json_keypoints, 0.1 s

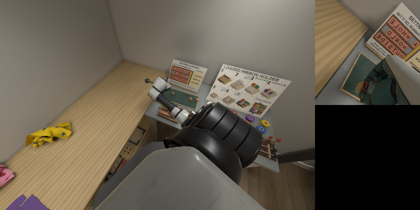R 422 -487 84, 0 0 -100, 38 -93 0, 6, tips 15 32 123, 15 61 125, 7 44 64, -9 41 57, -21 41 52. Base. Head -44 55. Camera 43 -55 737, 40 -40 -82, -70 -71 0
{"arm": {"points": [422.4, -486.7, 203.6, 417.5, -474.9, 83.6, 427.3, -498.9, 83.6], "thumb": [15.3, 31.7, 123.4], "index": [15.4, 61.2, 125.0], "middle": [6.7, 43.9, 63.9], "ring": [-9.4, 41.1, 56.9], "little": [-21.3, 40.7, 51.7]}, "base": [0.0, 0.0, 0.000], "head": [-0.775, 0.966]}

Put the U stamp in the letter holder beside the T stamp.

{"arm": {"points": [365.9, -461.0, 208.1, 361.9, -451.7, 88.2, 369.3, -470.3, 88.1], "thumb": [16.3, 46.1, 118.9], "index": [17.5, 46.9, 120.2], "middle": [6.6, 44.4, 62.8], "ring": [-10.0, 41.7, 56.4], "little": [-21.1, 40.8, 51.2]}, "base": [0.2, 0.2, 0.000], "head": [-0.772, 0.965]}
